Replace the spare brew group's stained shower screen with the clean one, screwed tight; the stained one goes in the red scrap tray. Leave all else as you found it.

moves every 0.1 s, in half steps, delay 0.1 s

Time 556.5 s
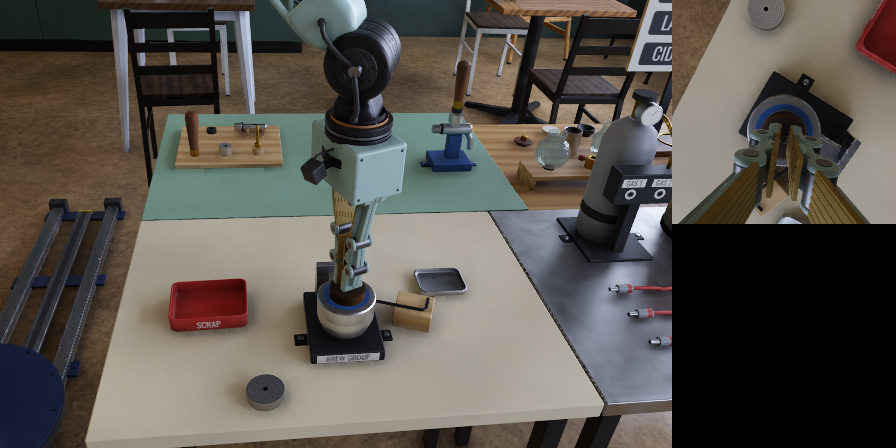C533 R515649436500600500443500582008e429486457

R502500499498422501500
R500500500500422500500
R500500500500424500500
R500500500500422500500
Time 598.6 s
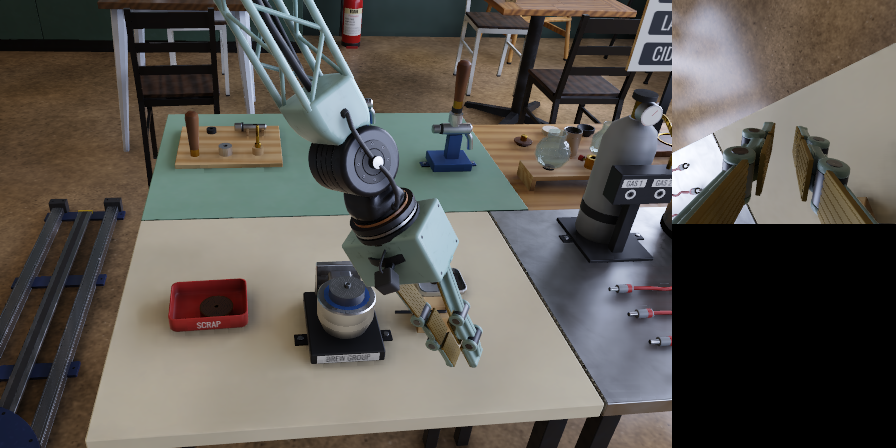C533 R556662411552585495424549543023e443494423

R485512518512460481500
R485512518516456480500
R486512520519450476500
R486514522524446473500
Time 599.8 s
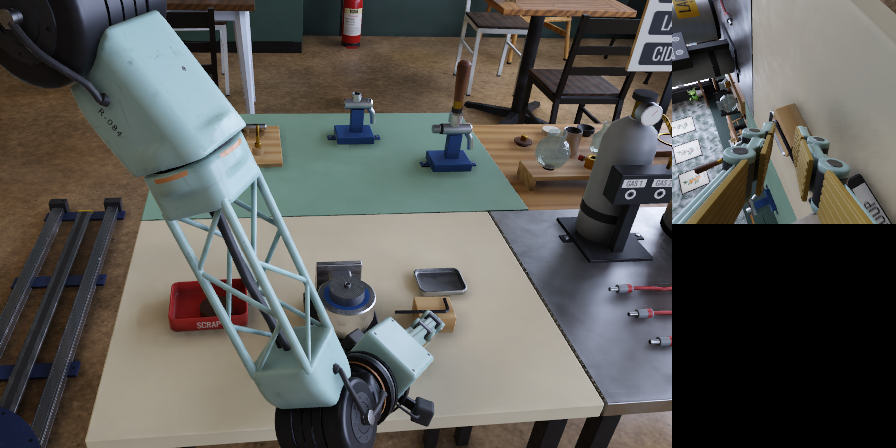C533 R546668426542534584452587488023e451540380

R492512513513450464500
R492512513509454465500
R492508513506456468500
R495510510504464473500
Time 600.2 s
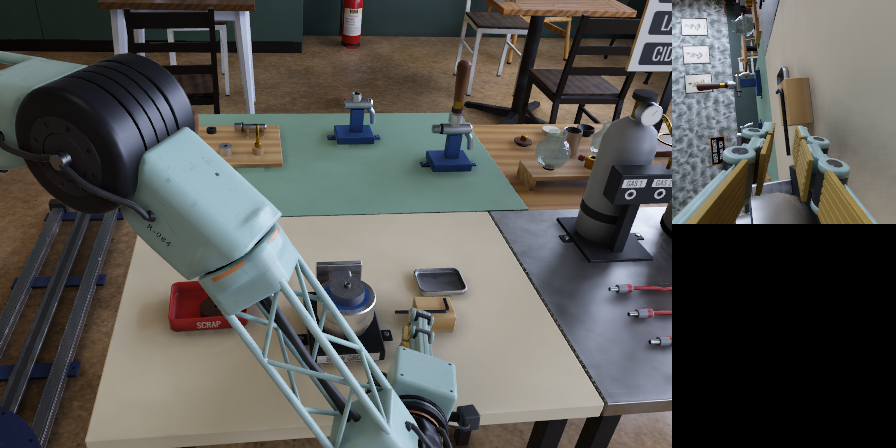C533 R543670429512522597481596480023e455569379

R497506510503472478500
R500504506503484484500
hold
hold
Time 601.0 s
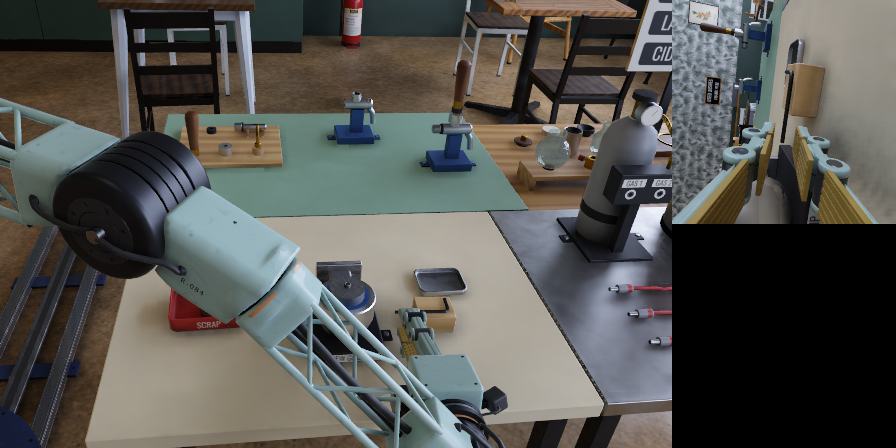C533 R542672431493521597502598479023e456588383

R499506534
R499506539
R499508534
R500506525500500500500
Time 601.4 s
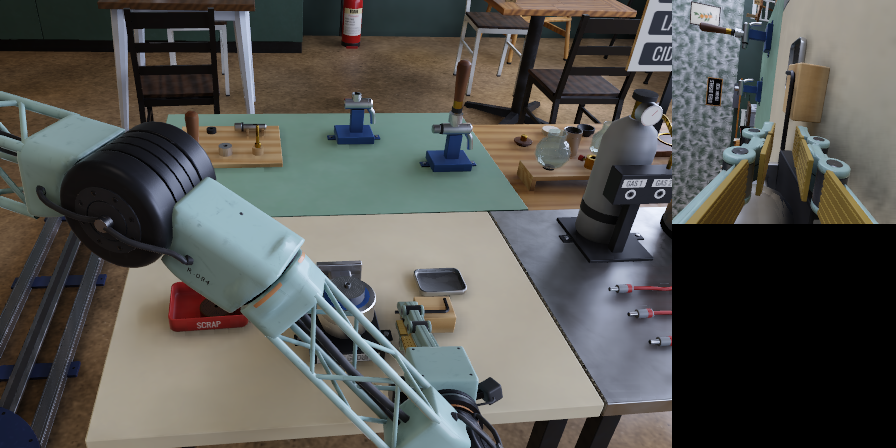C533 R541673437493520598502598480023e457586386

R499504515
R499502509
hold
hold
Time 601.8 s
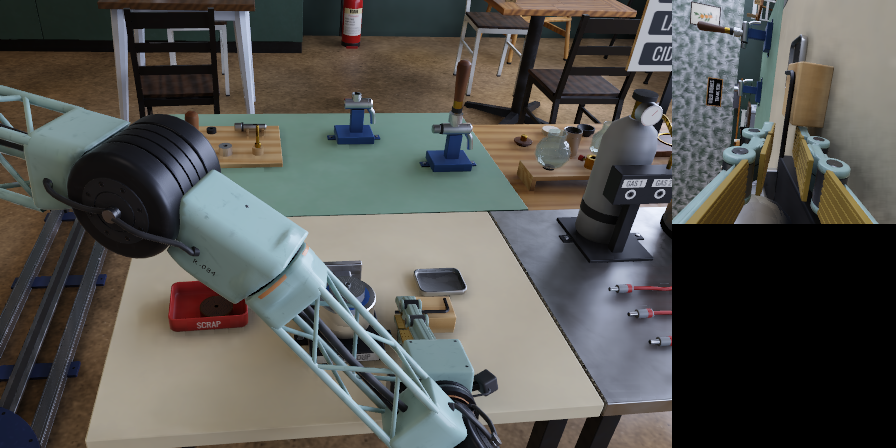C533 R541674441493520598502598480023e458585388

R502500499500500500476
hold
R500500500
hold
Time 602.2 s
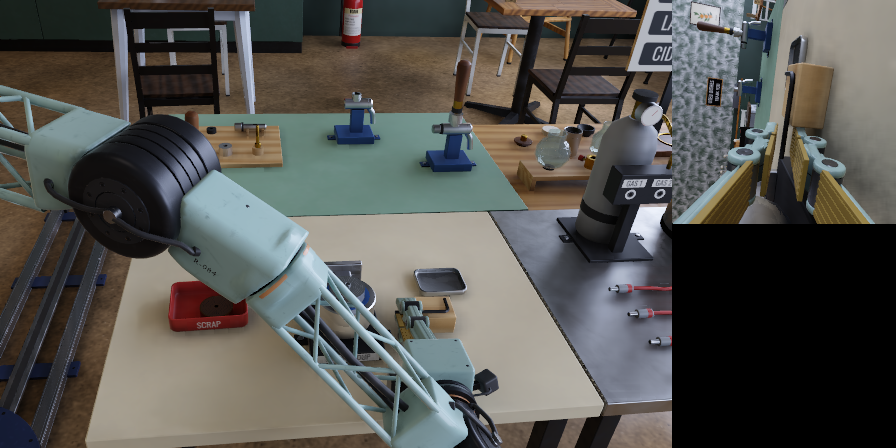C533 R542674441493520598502598480010e458585389

hold
hold
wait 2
R500496500
R500490500500502500500
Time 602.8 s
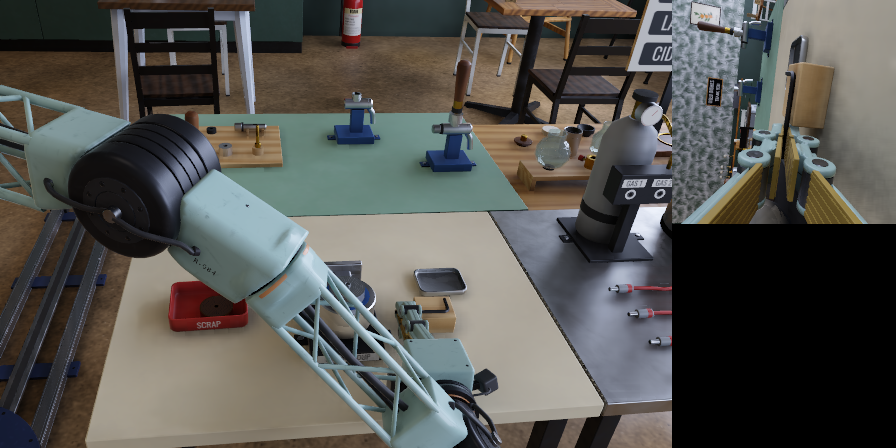C533 R541674441493520598502598480003e458585389

R500478500501504502500
R502466499499508503500
R509460501499520504500
R511458501499532509500
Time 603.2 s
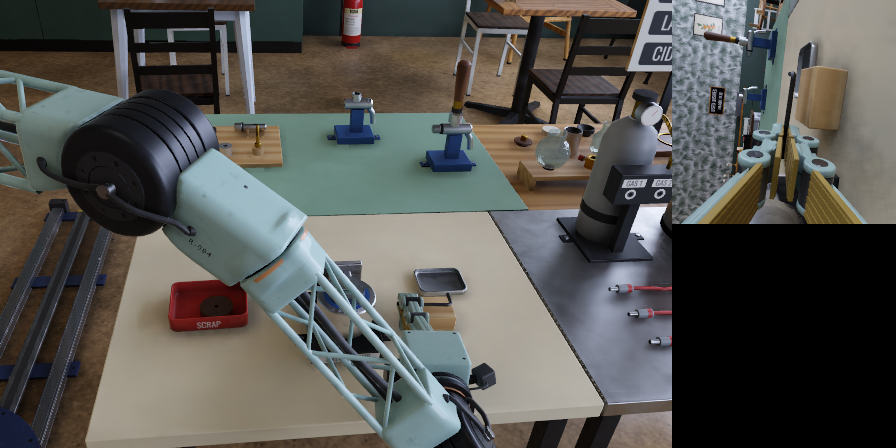C533 R542668442499519598499598481003e458578388

R511464501495538510500
R511470501487540511500
R511474502483540512500
R505476502479538514500
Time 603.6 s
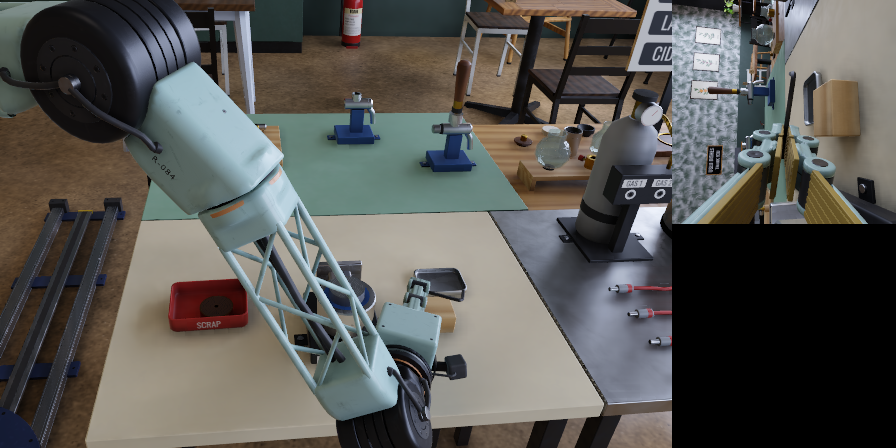C533 R545661442528522594486597481003e455551386

R501478504475536513500
R498480507471536514500
R494480508467534516500
R487482511464532519500
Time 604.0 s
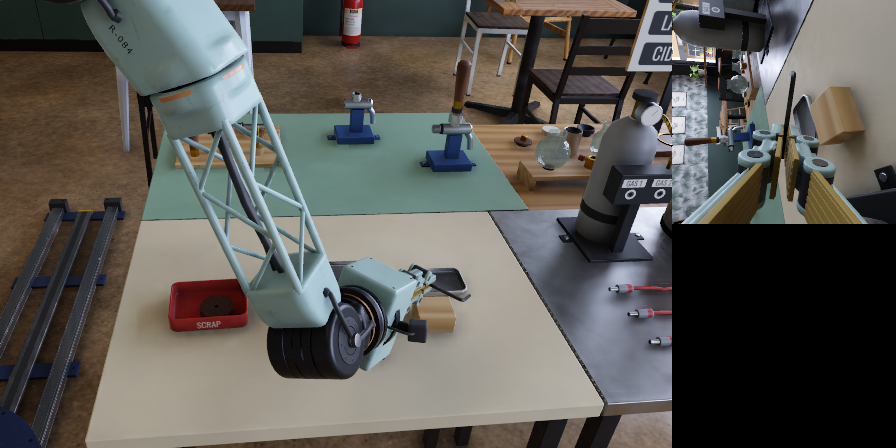C533 R545657443551539577471592473003e450523393

R481480511462532517500
R477480514456532519500
R475478515451532523500
R474476515452530525500
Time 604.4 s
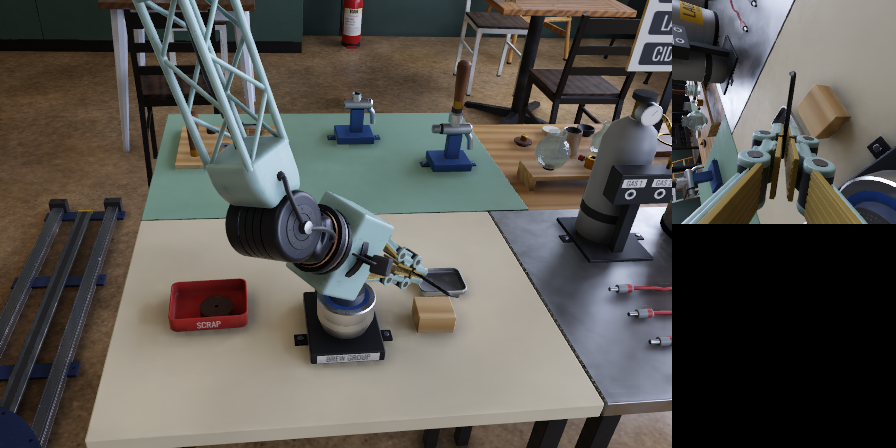C533 R540653445561562549453578459003e442496410

R474478515455526524500
R479480514463524521500
R484482514469522521500
R487484513476516517500
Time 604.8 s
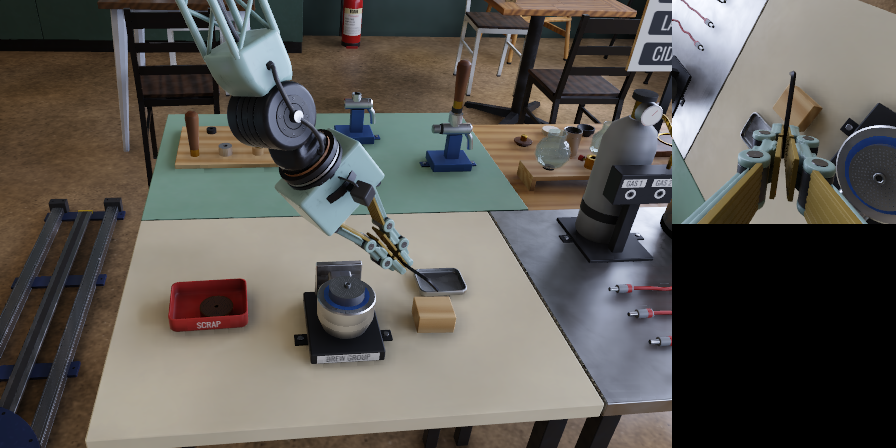C533 R534648447555581518434556451003e432477432

R494490508485510512500
R502492506492508507500
R503494501493506505500
R500494500493506505500
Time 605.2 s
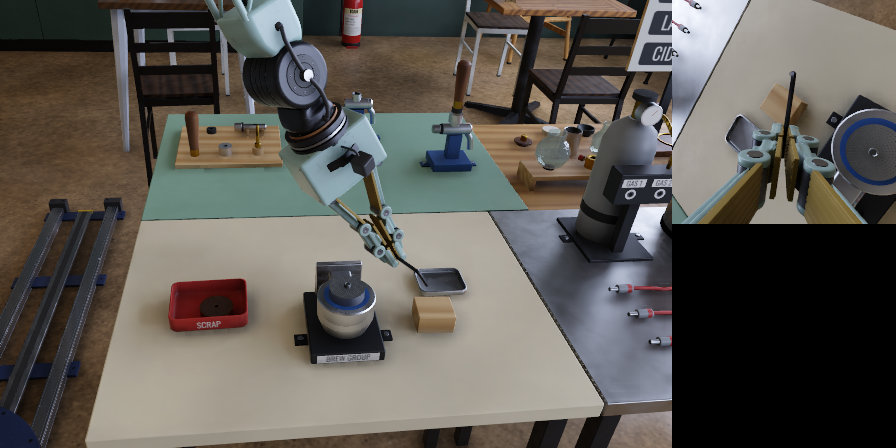C533 R532647449549587506426546451003e429473442

R497494503496506506500
R495494510496504506500
R494494508496504508500
R494494502494506508500
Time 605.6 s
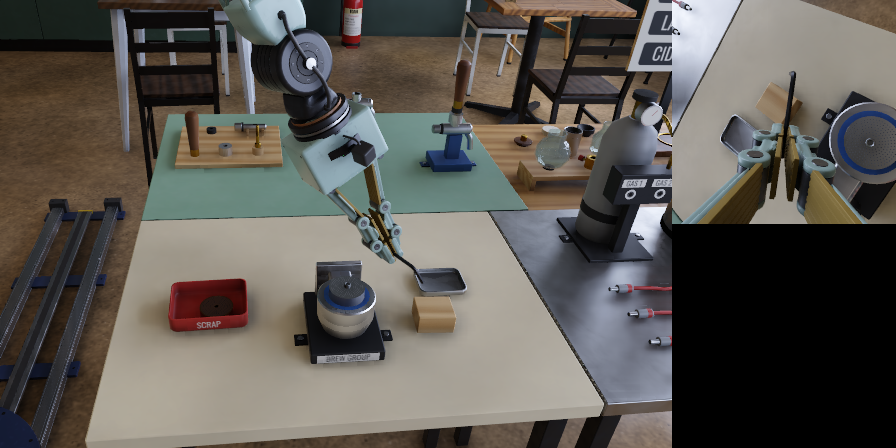C533 R531645450546589501422541452003e428472445

R496494499494508508500
R494494502494508508500
R495490504494510508500
R487486506495514516500
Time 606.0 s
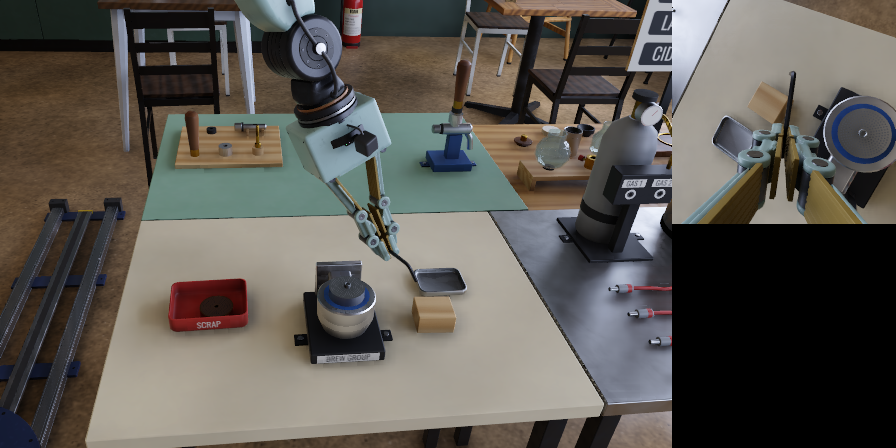C533 R529644450540592496417534456003e427471448

R480484509496520527500
R475482513499524534500
R472482516505526539500
R474486515513524538500
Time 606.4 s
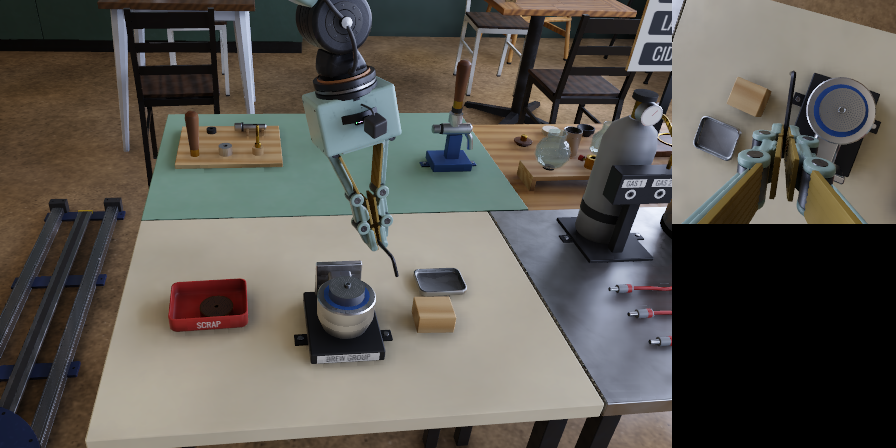C533 R525640452520597490406517470003e427471452

R479496514516520535500
R486508509515514526500
R492514507512508515500
R496516501506504506500
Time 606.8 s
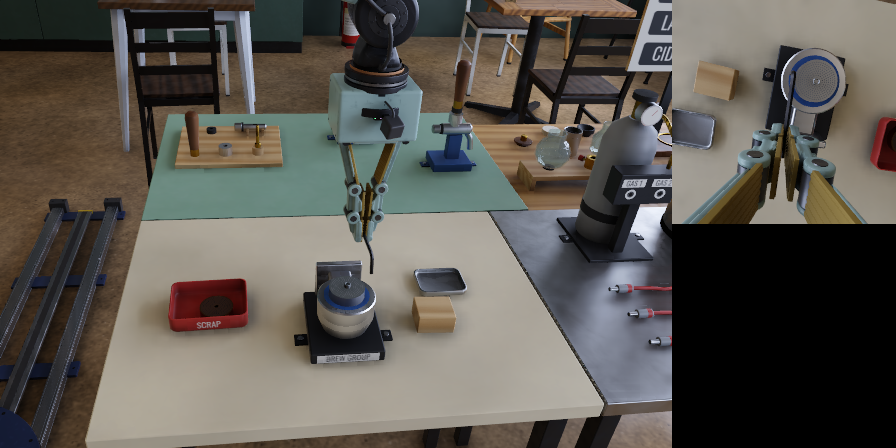C533 R520640455498600498401497483003e432478450

R499512498
hold
hold
hold
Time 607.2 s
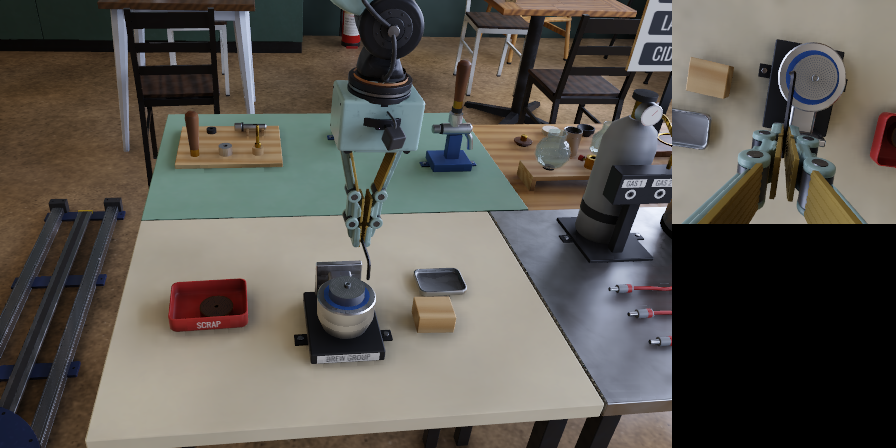C533 R520642455496600500401496484003e434480449

R483500500500496500500
R466502499501494502500
R461500497500492500500
R466502495498492501500
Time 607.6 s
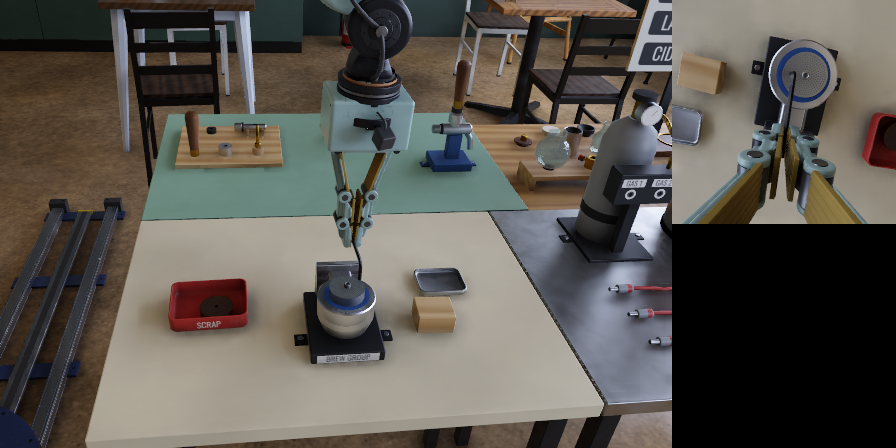C533 R515642455496600500402497481003e433478449

R477504495499496503500
R489506498
R497508499
R500508500
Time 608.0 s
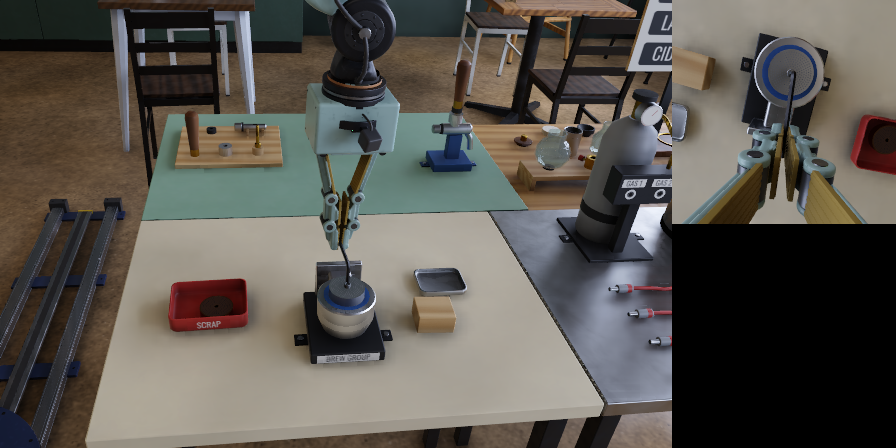C533 R511643454496600499402496478003e431475449

R504508501500504500500
R505504502500508500500
R509502501500514500500
R513502502500520500500
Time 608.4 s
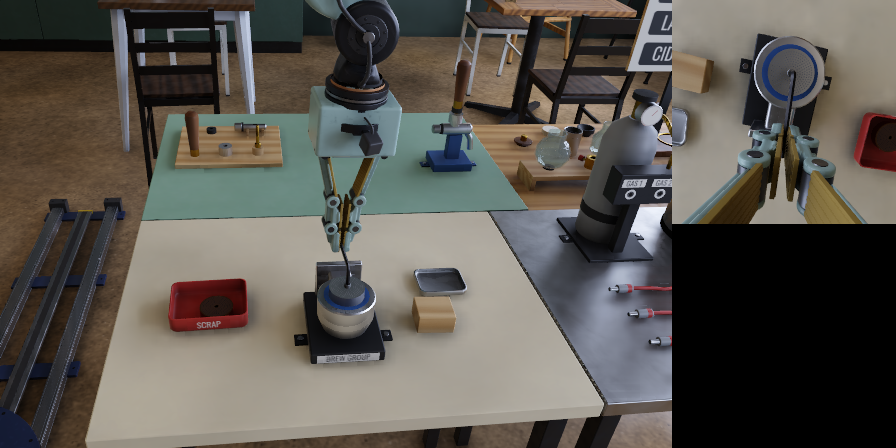C533 R512644454495600499402495483003e432477449

R513502502502522499500
R515502501502522499500
R515500499501522497500
R515500499499524498500
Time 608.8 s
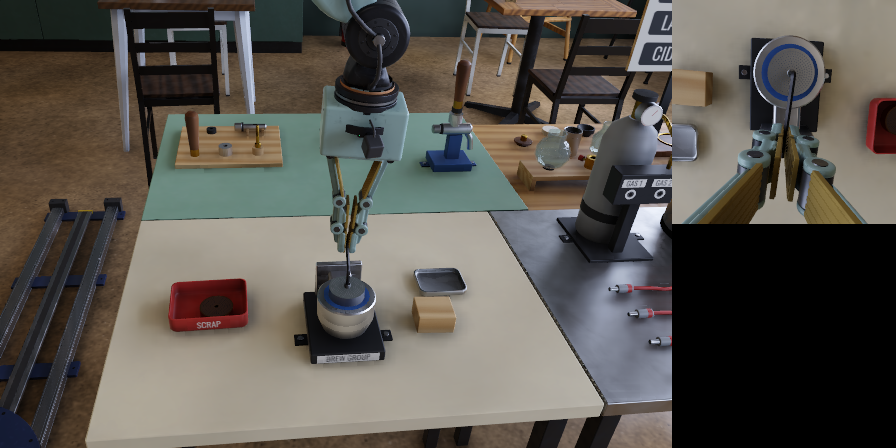C533 R515645455495600501400495500003e434479448

R515500499499522498500
R515500499500522500500
R516500499499526498500
R520502495499532498500
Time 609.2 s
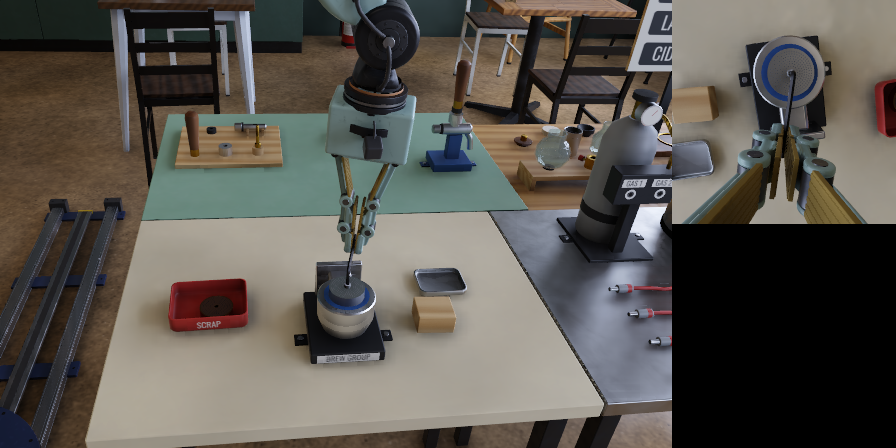C533 R518645454495600501402495517003e435481448

R525502493499540498500
R530502490499548498500
R532502483501558496500
R536500475501566496500
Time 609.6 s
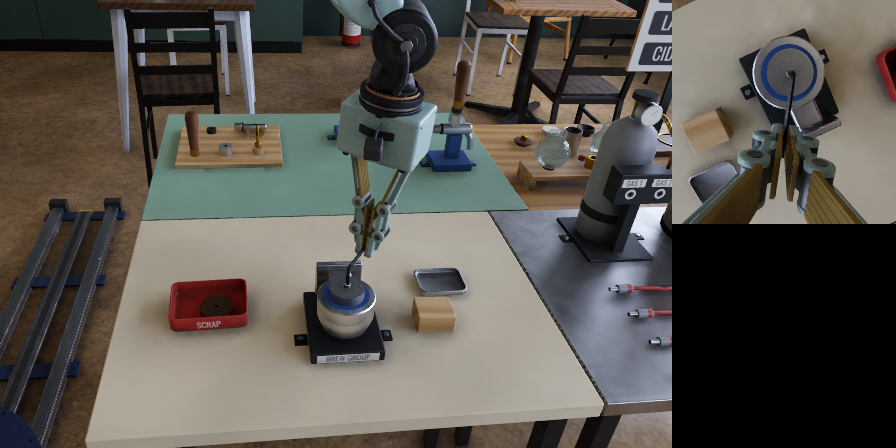C533 R524645452495600502413494548003e438484447

R534502469499570496500
R531502466499570496500
R525502462499570496500
R521502457497572497500
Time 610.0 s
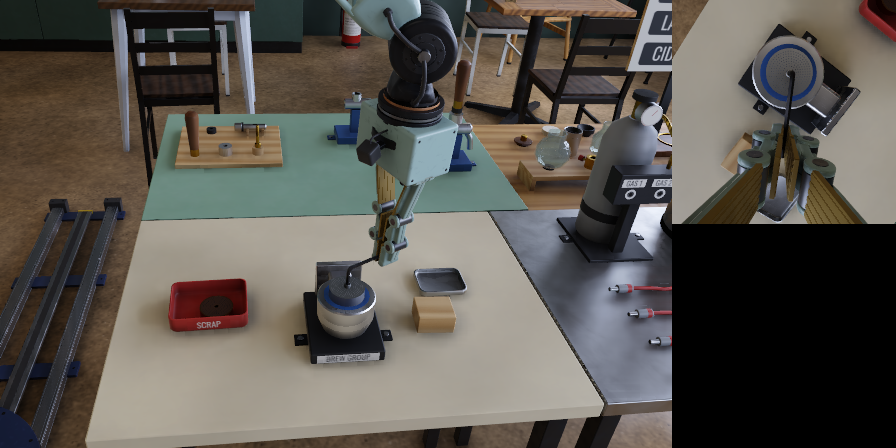C533 R531645446497600505448494585003e440488441

R514502455497572499500
R507502453497572497500
R500502451497572499500
R494502451498572501500
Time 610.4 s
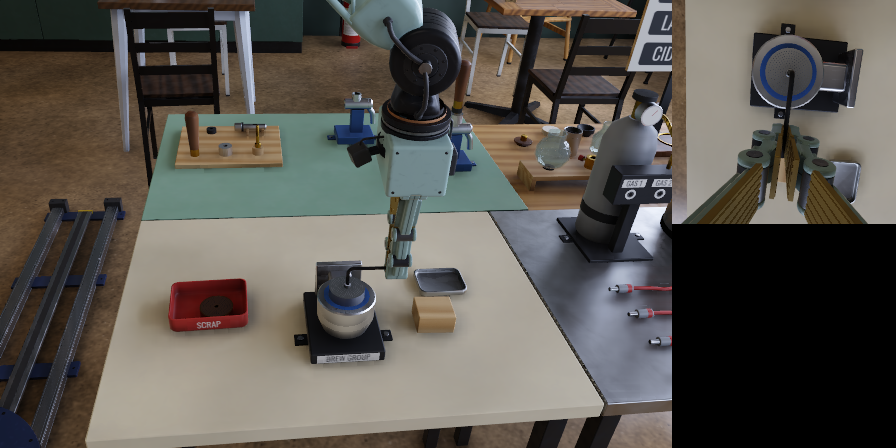C533 R534645436501600506500494600004e440488436

R488502453499574503500
R482502453499574503500
R474502456499574503500
R469502458499574504500
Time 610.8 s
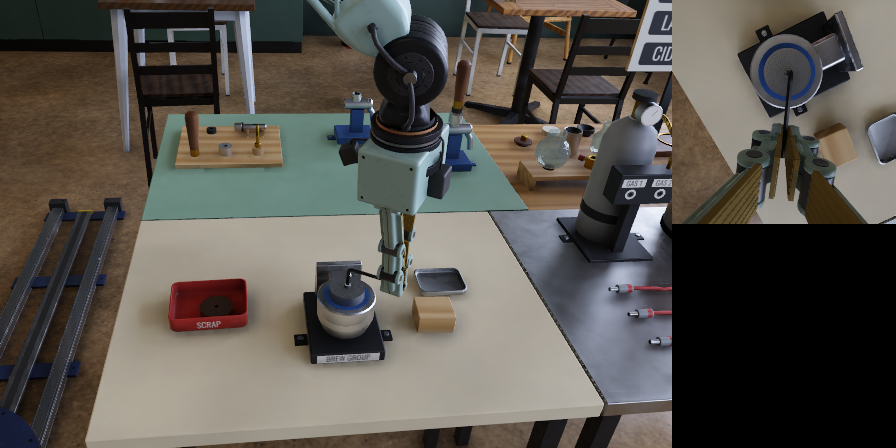C533 R531645427505600505551493586004e438485430

R462502462499574504500
R457502466499574504500
R452502472500574506500
R450502479501572508500
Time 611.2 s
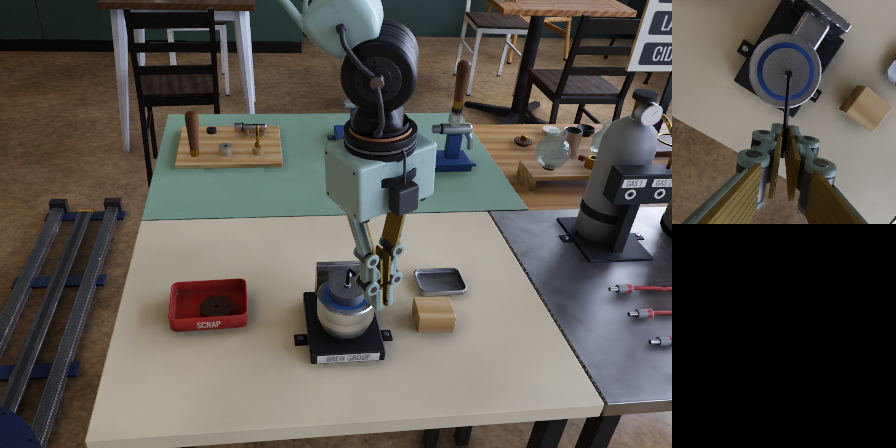C533 R525645420508600502588492547005e434480427

R447502487501572508500
R442502492502574506500
R441502499502574506500
R443502505505572507500
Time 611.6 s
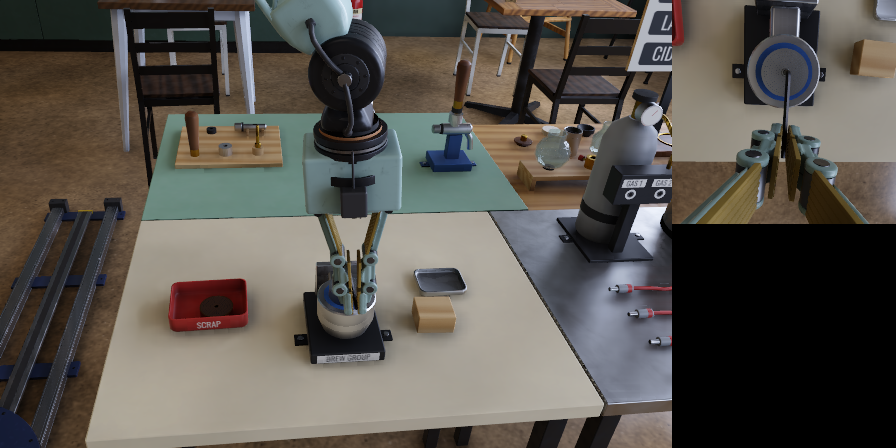C533 R516645418509600499600491496005e429474427

R450502509505558507500
R459502510505544507500
R472502510503526508500
hold
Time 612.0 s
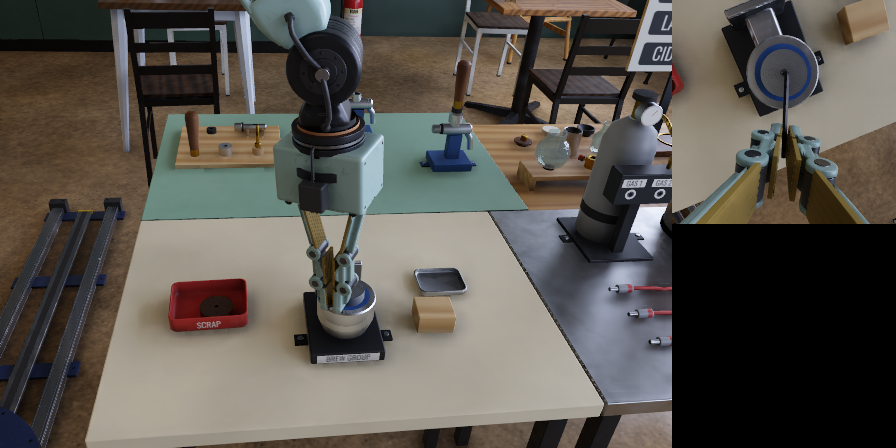C533 R509645419507600497591493459006e427471428

hold
R483502506501506502500
R479502507501512502500
R476502510501518504500
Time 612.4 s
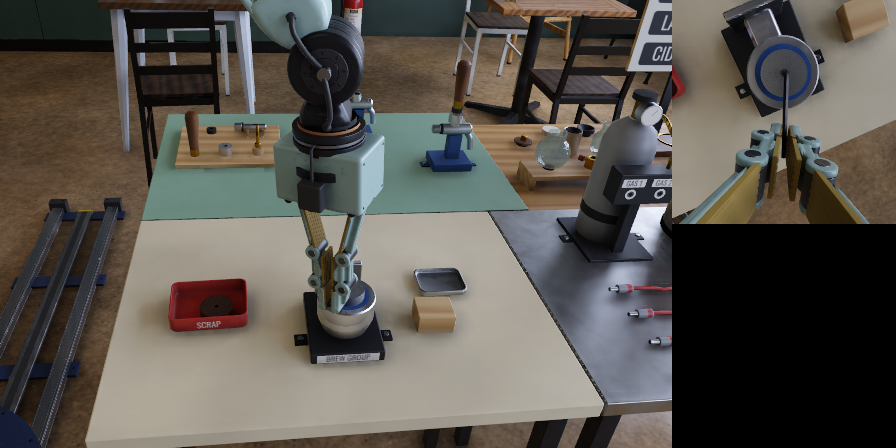C533 R509645419506600497590493457006e427471428

R474502511501520504500
R473502514501520504500
R473502514503520503500
R476504515504522505500
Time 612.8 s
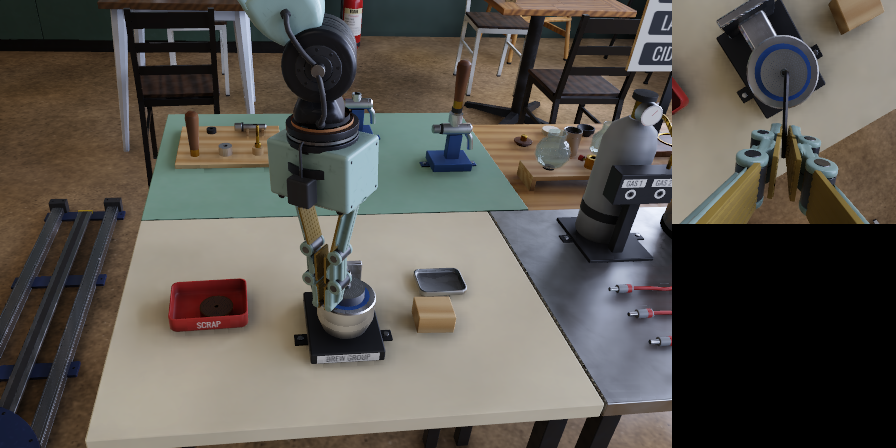C533 R507645420506600496584493447006e426470429

R476504515504522505500
R476504515501520504500
R474504517501520504500
R475504519503522503500
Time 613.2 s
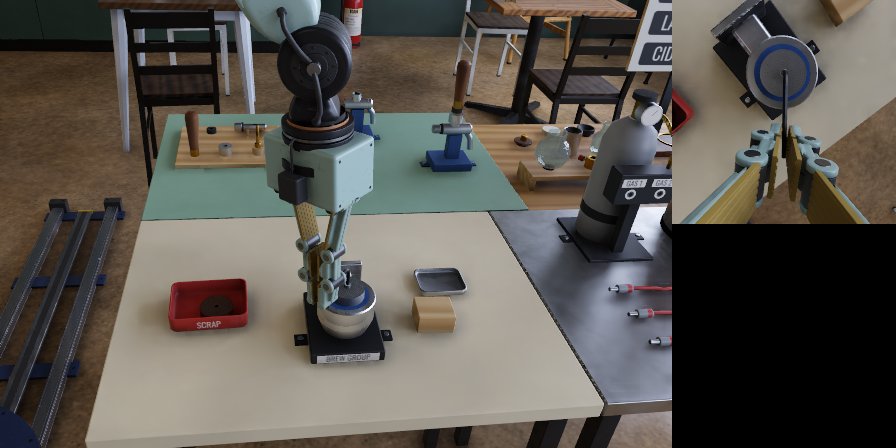C533 R505645421506600496577493436007e425469430

R498498501500498500500
hold
hold
R498500505
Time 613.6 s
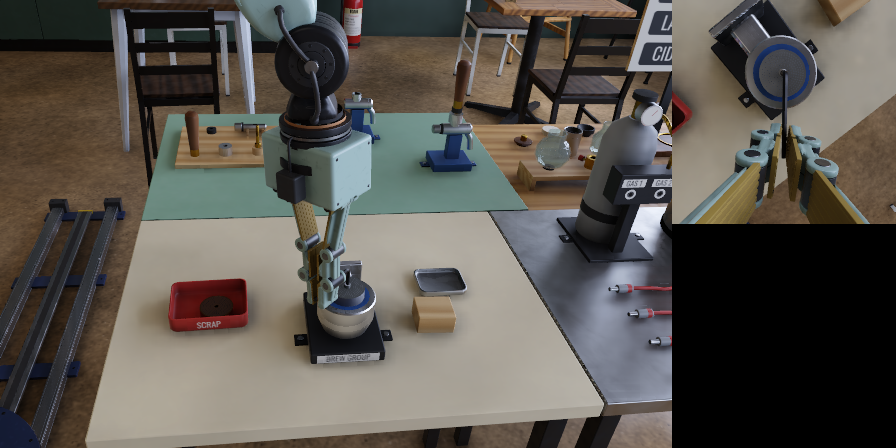C533 R505645421507600495577492437007e425469431

hold
hold
R503498501503488501500
R506498498503474503500
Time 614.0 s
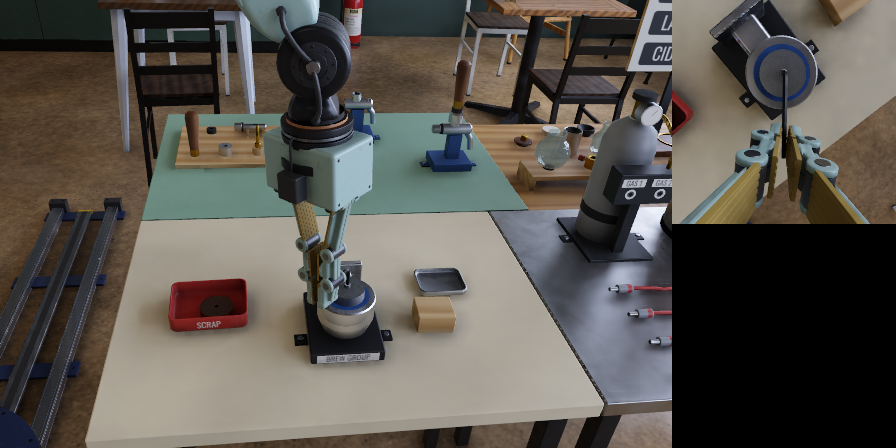C533 R505645421506600496578493438006e425469431

R509498497501472504500
R511496496501476502500
R506498498500486500500
hold
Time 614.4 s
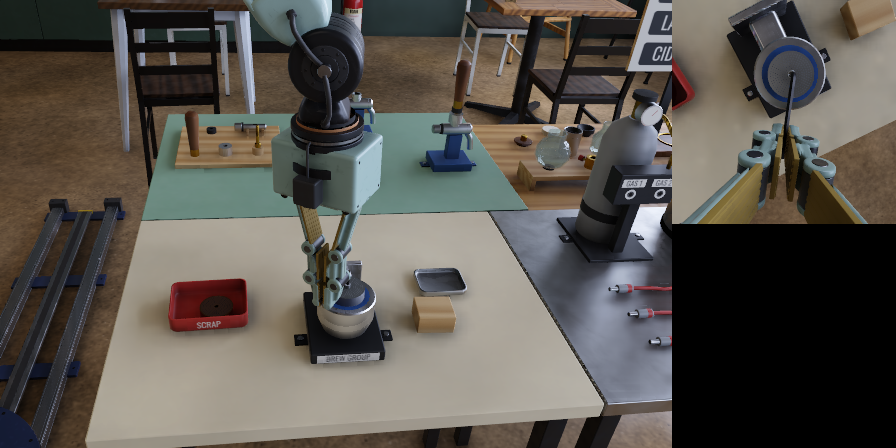C533 R507644420503600498589496455003e427471429

hold
hold
R500498500
R500496500
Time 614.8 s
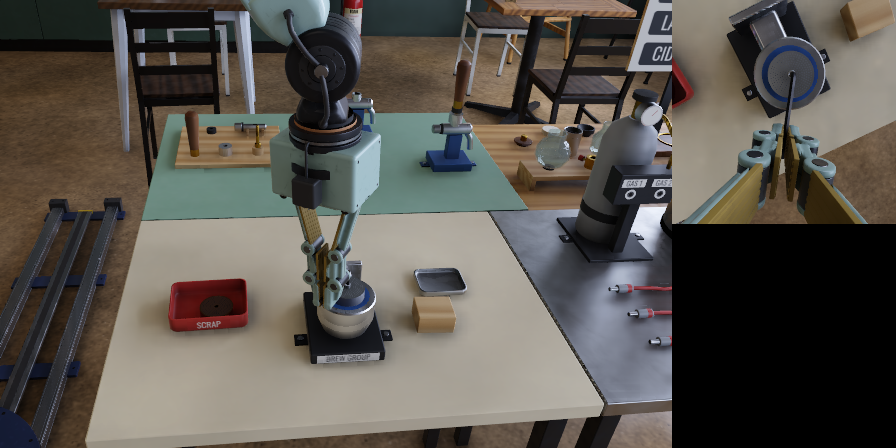C533 R507644420504600498589495455003e426470429

R500494500
R500494500
R500494500
R500494500
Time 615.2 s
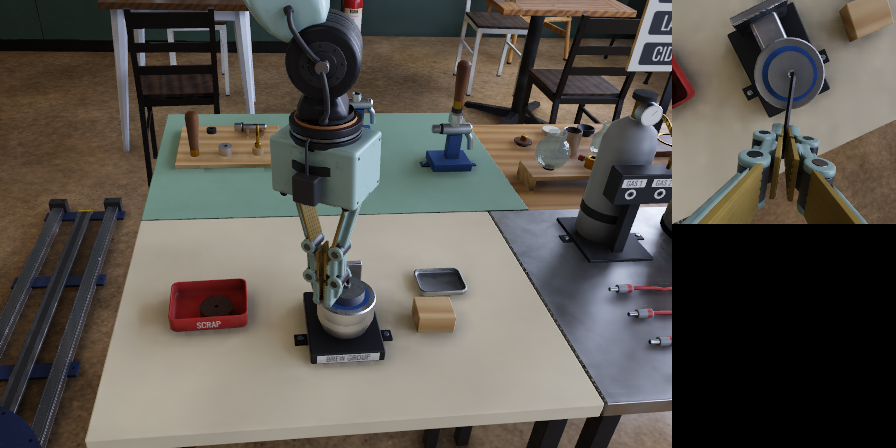C533 R507643420504600498589495455003e426470429

R500492500
R503492501503502501500
R511492509508512506500
R524496515514522510500
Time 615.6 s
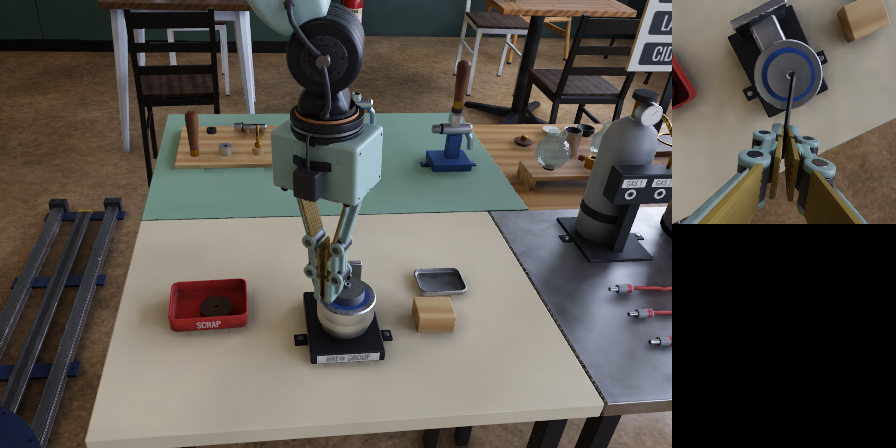C533 R507641420504600499588496454003e425469429

R540502524522532516500
R552510533532544519500
R562518538541550522500
R567522540550550523500
